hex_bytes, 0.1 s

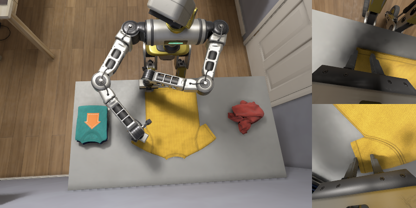R -60 1081 96, 0 100 0, 86 0 -50, 36. L -5 1080 386, 0 100 0, 100 0 5, 36. Base. Camera 1902, 4 96 26, 100 -4 0

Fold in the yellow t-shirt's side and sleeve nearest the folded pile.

8027F4811800800800AB48038018088147F17FCAB4800800800
